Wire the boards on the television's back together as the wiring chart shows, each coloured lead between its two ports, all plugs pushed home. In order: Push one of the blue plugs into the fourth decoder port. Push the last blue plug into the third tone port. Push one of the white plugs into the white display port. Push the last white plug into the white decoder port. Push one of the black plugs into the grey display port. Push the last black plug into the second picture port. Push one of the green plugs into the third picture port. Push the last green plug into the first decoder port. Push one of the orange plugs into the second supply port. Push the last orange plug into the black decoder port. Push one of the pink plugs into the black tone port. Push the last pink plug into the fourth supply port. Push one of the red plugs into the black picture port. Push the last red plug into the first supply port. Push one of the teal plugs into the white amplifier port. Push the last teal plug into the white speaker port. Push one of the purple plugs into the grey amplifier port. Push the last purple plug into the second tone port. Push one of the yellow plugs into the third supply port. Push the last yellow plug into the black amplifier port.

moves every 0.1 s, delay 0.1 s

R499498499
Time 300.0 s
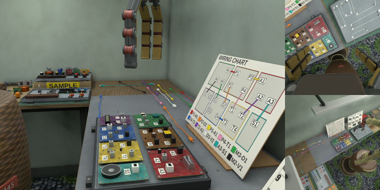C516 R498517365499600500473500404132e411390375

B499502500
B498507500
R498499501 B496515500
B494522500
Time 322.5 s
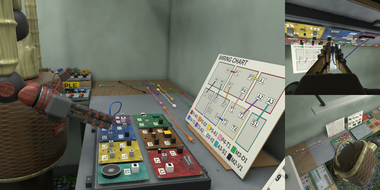C516 R470567420577547543450502587011e411430400

R499503503501501501500
R499504503501501502500
R499504503
R499503502
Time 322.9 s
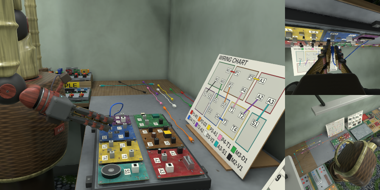C516 R469569420576549543451499587010e412431400

R499503501
R499504501
R499504502
R500503501
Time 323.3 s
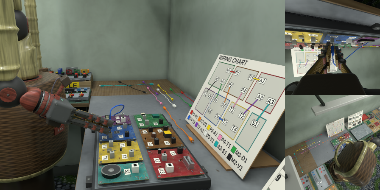C516 R469571420576548543451499587010e413433399

R500504501
R500505501
R500505501
R500505501
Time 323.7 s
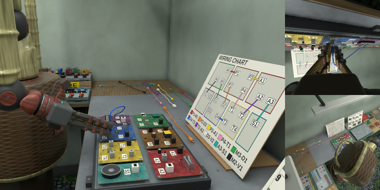C516 R469573421576548543451499587010e413435398

R500507501
R500508501
R500505501
hold
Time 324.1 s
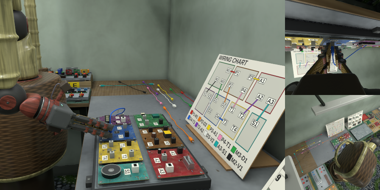C516 R469574420577547544451499587010e413438396

hold
R499502501
R499499501499500502511
hold
hold
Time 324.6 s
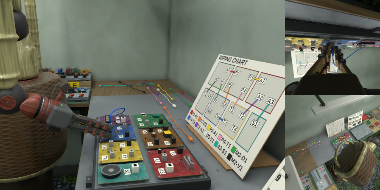C516 R469575420577547543451499587010e413437396

hold
hold
hold
R498497501
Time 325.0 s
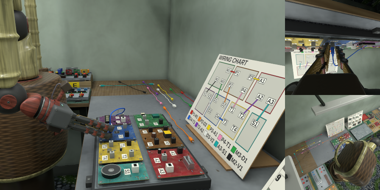C516 R469575420576548543451499587021e413437397

R493492498
R487486495
R482475494
R481465497499499500500
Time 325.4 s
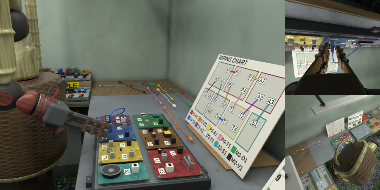C516 R466572419576549543451499587021e410434397

R488461507495491498500
R498464517491482496500
R505474522488476494500
R507483524486472493500
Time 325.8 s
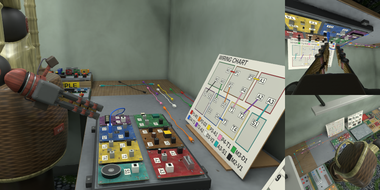C516 R461557421572550548441507581021e404420407

R506490524485470492500
R505493524486470491500
R505495523487470490500
R505496522487470489500
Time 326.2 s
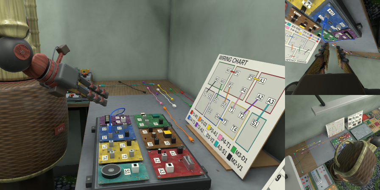C516 R464552431554555564416529545021e410415415

R506497521488470488500
R505498521489470488500
R505498521490471488500
R505497521490471487500
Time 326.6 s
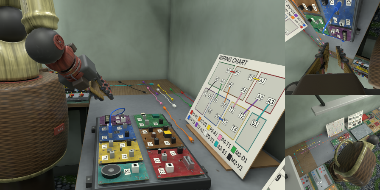C516 R467552440532560573413549498021e418414422

R505497520491471487500
R504498520492470487500
R504498520493470487500
R504498520493470487500
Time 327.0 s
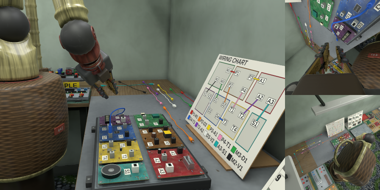C516 R469551449510567574435561455021e424413429

R504497520494470487500
R504497520495470487500
R504498520496470487500
R503499520496470487500
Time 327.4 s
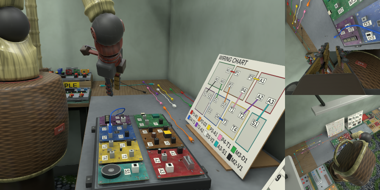C516 R471551457491573568475564427021e429412439

R503499520497470487500
R503500520498470487500
R503502520498469488500
R503503520498469488500
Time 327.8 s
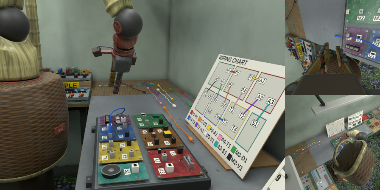C516 R473551466477579556523561424021e432411448

R503505520499469488500
R502507519500469488500
R501509517500469489500
R501512516500469489500
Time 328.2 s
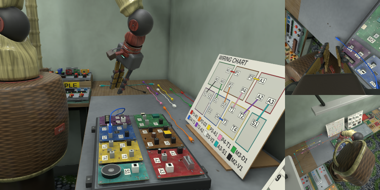C516 R475554475468585541566551445021e434411457

R500515515500469489500
R499518514501469490500
R498520512501468490500
R497523511501470491500
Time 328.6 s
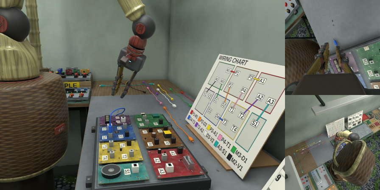C516 R475562482465590525591539484021e437414465

R494525509501477493500
R492527507500484495500
R491525505500492497500
R492520503
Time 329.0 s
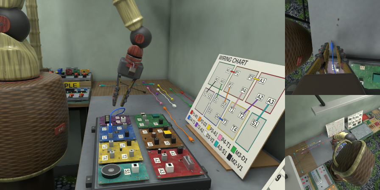C516 R474573486467594513594530519021e441419472

R496510500
R498501499500500499500
hold
R498498500
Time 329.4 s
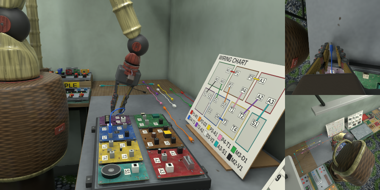C516 R472579487468594513593529521021e443422473

hold
hold
hold
R499498498
hold
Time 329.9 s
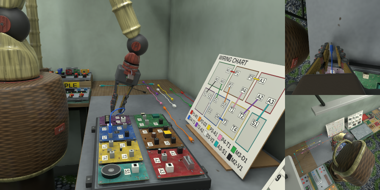C516 R472579487468594512593529521021e443422473

hold
hold
R496502498501499500500e508500499
R494504497e509502498
